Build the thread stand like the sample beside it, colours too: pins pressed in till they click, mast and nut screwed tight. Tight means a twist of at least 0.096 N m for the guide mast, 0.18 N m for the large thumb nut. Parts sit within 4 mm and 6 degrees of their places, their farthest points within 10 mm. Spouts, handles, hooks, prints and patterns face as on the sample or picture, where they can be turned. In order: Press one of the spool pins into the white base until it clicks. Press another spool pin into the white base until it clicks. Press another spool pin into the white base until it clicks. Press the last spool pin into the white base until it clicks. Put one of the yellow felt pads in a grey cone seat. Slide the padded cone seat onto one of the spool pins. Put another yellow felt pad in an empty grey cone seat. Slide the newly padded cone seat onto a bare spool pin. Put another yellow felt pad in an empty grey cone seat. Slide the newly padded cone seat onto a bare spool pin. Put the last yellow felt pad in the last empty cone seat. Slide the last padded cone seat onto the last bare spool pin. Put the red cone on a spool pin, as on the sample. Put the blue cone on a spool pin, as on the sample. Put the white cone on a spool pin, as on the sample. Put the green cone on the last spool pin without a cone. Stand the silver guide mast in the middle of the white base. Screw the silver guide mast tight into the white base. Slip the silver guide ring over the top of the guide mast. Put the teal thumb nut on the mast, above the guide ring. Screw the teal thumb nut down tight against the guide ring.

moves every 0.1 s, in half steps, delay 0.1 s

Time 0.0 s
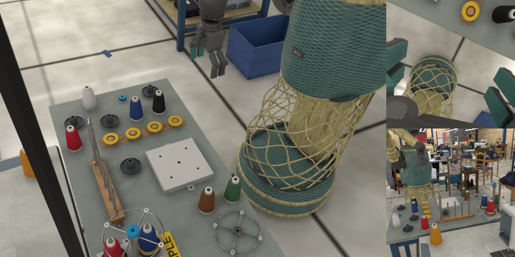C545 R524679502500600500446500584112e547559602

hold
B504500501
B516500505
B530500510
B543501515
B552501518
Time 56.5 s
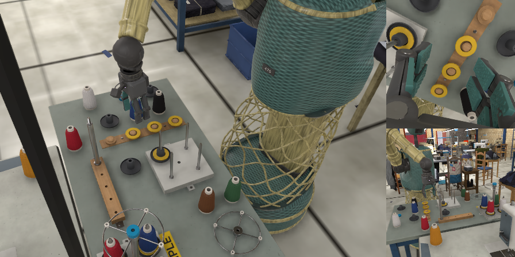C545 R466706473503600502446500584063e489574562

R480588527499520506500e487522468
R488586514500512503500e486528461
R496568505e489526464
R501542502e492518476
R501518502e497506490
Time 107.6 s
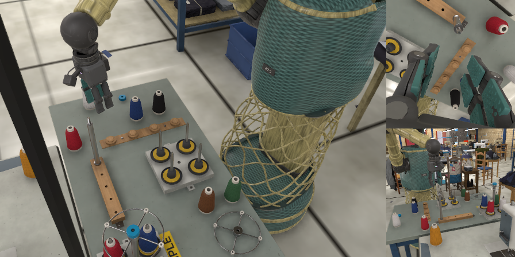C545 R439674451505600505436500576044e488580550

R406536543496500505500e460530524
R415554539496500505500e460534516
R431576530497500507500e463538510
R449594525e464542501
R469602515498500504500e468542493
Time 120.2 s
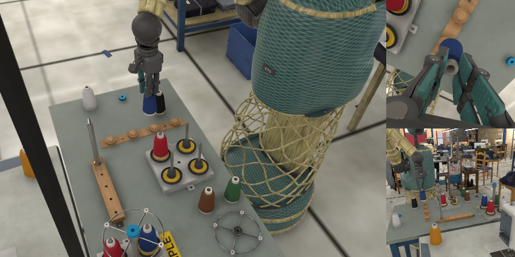C545 R480692486500600501436499577018e507558575

R566444435
R566444435e536484474
R565448436
R561454441
R546464454
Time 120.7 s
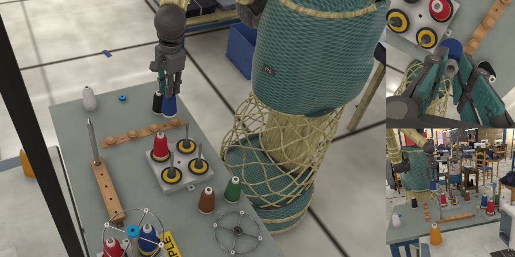C545 R498678469500600501436499577018e518554567

R531476471
R513490488
hold
R500500500
hold
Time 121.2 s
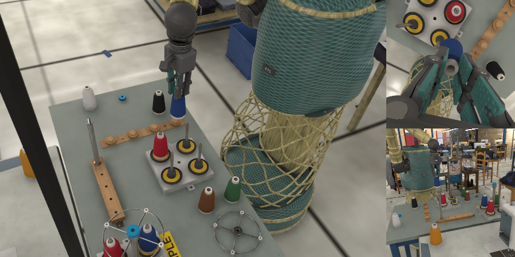C545 R502674466500600501436500577018e520553565

R503500498
R514500492
R529502486
R539516482500498500500
R539530482e506506471
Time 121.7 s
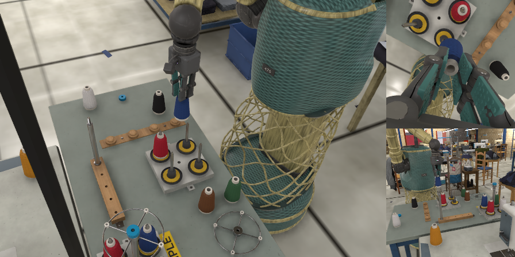C545 R507676463500600501436500576018e523552561

R523534488e498508474
R506532495e494508482
R501542502e491510477
R501562502e488516467
R500578500e487520455
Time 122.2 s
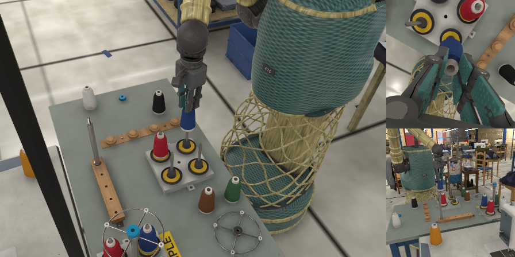C545 R510688462500600501435500576018e521555554

R499584498e488524449
R501576502e489524454
R503560500e490520463
R500538500e496514474
R500524500e498508484
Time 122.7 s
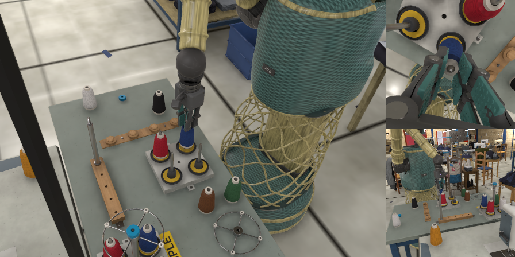C545 R510706461500600501435500576018e518561543

Re500504493
R501502502
hold
hold
R500502500500500500527
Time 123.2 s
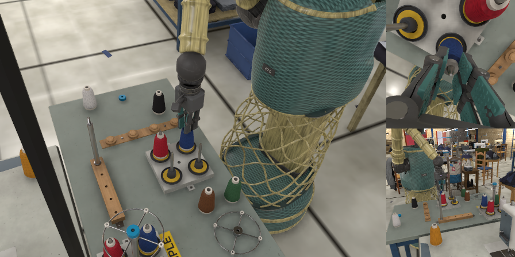C545 R510707461500600500435500576018e519561542

hold
hold
hold
hold
hold
R500486500
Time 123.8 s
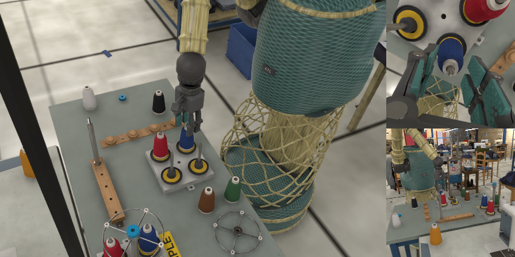C545 R510708462500600500435500576045e519561542

R498472501
R489456508
R473446517e489486550
R445450533e474490563
R420462546e465496567
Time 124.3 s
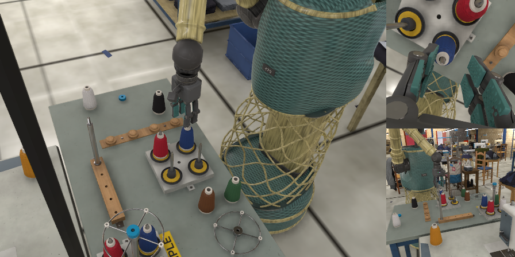C545 R504696465500600500435500576045e517558553

R407478552e458504565
R407486555e457508560
R407492555e459510556
R405494556e461514552
R405498556e462516550
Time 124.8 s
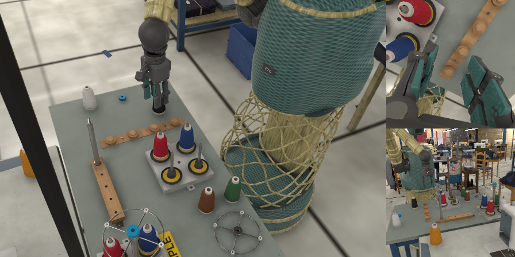C545 R478692480501600500435501576045e505560570

R404502555e462518547
R407506555e463522544
R407508555e462524542
R407510555e462524540
R405512553e463526537
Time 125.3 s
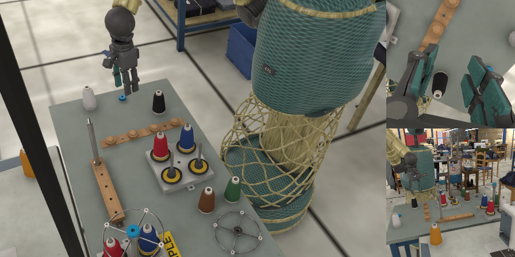C545 R452694495501600500435501576045e494567583

R408516554e464530536
R407518555502500503500e463532534
R408522554
R410528553
R416538548
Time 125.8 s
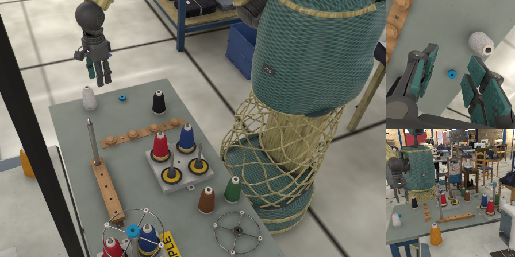C545 R427700510500600500435500576045e483576592

R426544544e461542518
R449542529
R475534513
R494518502
hold
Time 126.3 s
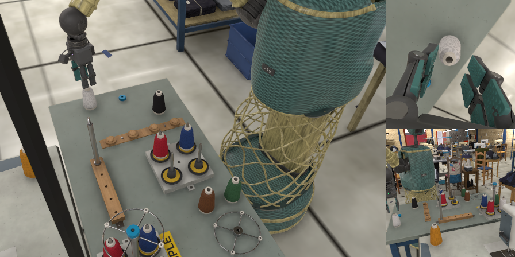C545 R415709517500600501435500576045e476584594

hold
hold
R502516496
R504530495500502500500
R503534498
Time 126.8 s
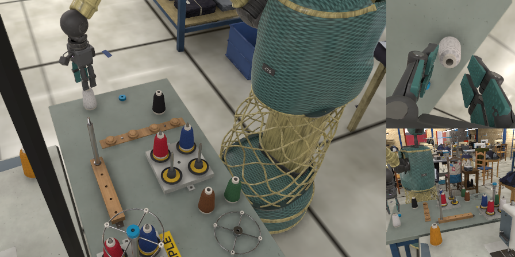C545 R416712516500600501436499577045e475585592

R502528499
R501514502
hold
R502498499
R502500499500500500470
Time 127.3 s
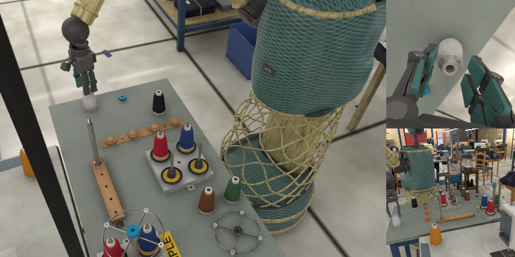C545 R416716516500600500436500577045e474586591

hold
hold
hold
hold
hold
R502494499500500500495
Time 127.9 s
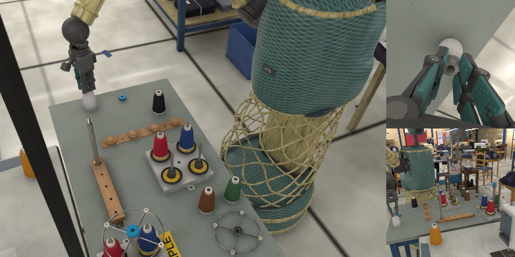C545 R416716516500600501436500577019e474586591

R502486496
R511466487
R522448476e521476505
R538436458
R552436443
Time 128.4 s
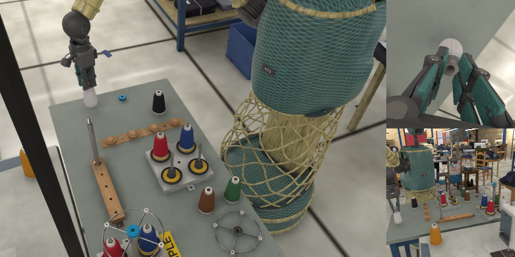C545 R420707511500600500436500577018e478581591

R560438432
R561444431e532468469
R563448430
R563454430
R565456426
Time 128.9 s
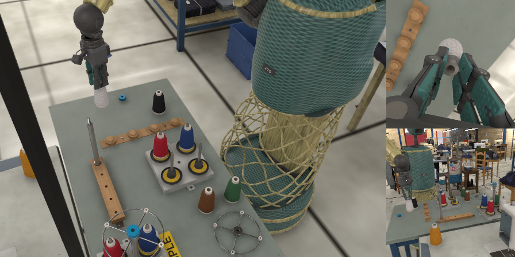C545 R437692493500600501436499577018e488572581

R565456426e530478463
R566456428
R566460428
R567462425
R567464425e528488457
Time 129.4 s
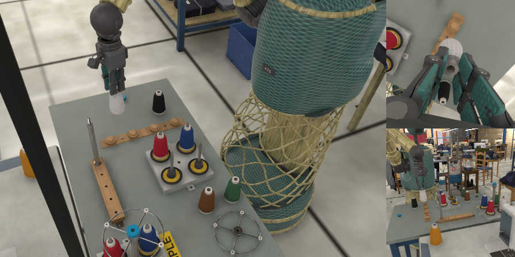C545 R454681473500600501436499577018e498565568

R567466425497498500500e528490457
R567470425e530490453
R568470424499500498500e533492449
R570472422e533494447
R570478422e535498445
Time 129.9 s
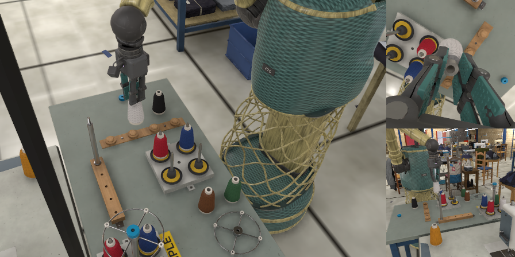C545 R473673452500600501436500577018e507563555

R568484424e533500444
R568494426e532504442
R563504430e528508443
R542518452e517510458
R521522475e505508476
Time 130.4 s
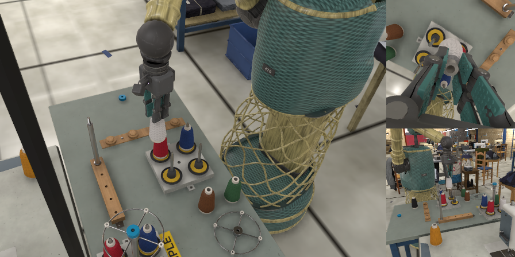C545 R489672434500600501436499577018e515564539

R508516494e499506491
hold
hold
R500498500
R502500499
R514500492
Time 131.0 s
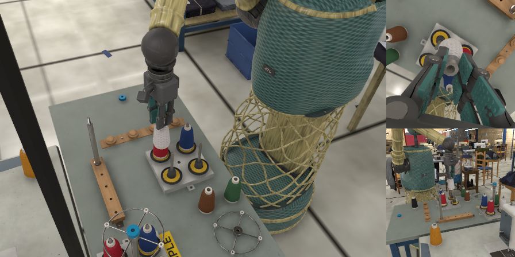C545 R490674433500600500436500577018e515565538

R529504486501500502500
R540516481
R540530481
R523532488
R508532497500500500500
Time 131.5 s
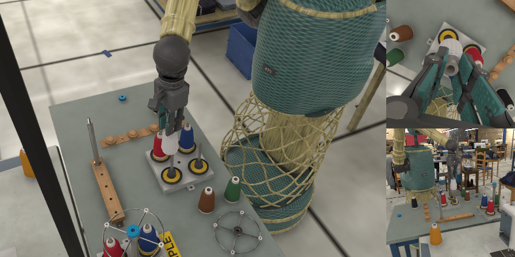C545 R498679429499600501436499577018e519566532

R501544502
R500562503e485520479
R498578501e483526473
R498586501e484530467
R500576500e488528469
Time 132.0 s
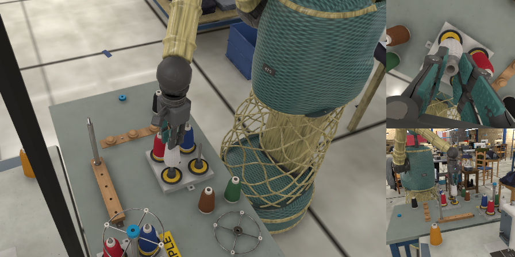C545 R498695429499600501436499577018e516572526

R503560500e491522474
R501538502
R500522500
R500508500
R500502500
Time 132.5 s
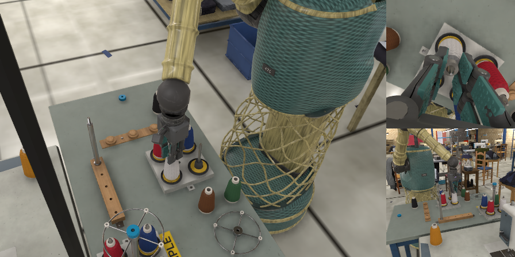C545 R498708429499600501436499577018e515575521

hold
hold
R500502500500500500526
hold
hold
hold
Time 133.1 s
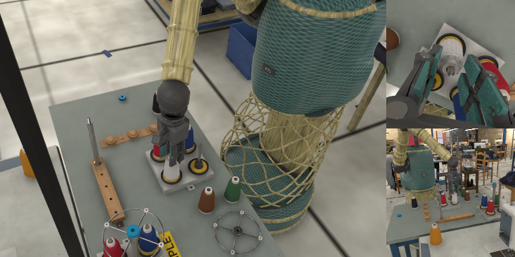C545 R498708429499600501436499577045e514576521

hold
hold
R500488500
R504472499
R521454495500496500500
R543444488500492500500
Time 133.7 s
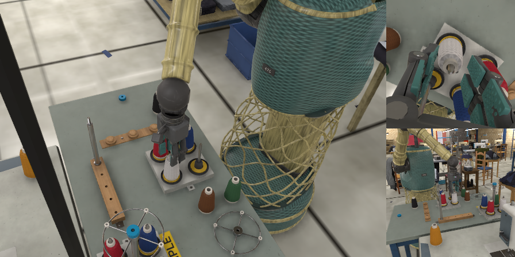C545 R499704429499600501436499576045e516573523

R572454480500486500500
R592474473500480500500e535488490
R602494471500478500500e534498478
R604506470500480500500
R602516471500480500500
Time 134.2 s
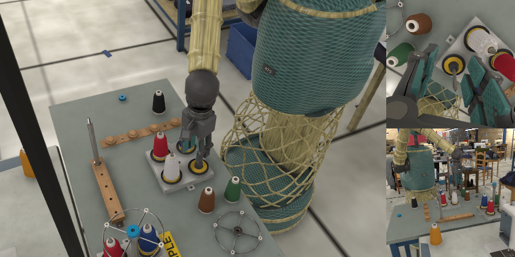C545 R521696423499600501424499565045e527570520

R601524472500480497500
R593538475500480497500
R580546477499482498500
R555544485e511522467
R529534492499496498500e488522479
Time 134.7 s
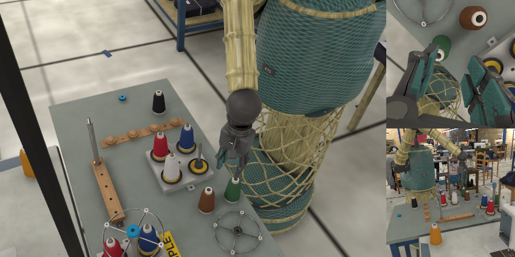C545 R545705416499600501414499551045e535574509

R507520500e484516492
Re492506499
hold
hold
R498518501500498500500
